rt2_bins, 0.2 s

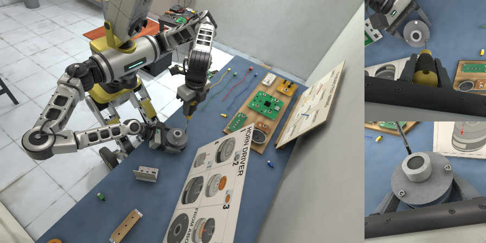R 439 -52 805, 56 66 -50, 76 -65 0, 92. L 455 -19 996, 0 0 -100, 7 100 0, 33. Base. Camera 749 -440 1538, -39 51 -77, 71 69 10

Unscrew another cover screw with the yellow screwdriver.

0 128 128 128 128 128 128 51 127 128 128 126 128 37 214 128 128 128
